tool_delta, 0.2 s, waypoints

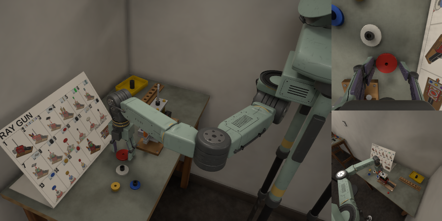R -126 776 737, 0 100 0, -93 1 38, 65. Base. Camera 1571, 4 61 79, 100 -6 0

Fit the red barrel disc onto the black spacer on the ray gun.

R500500506500500500498 B500500500
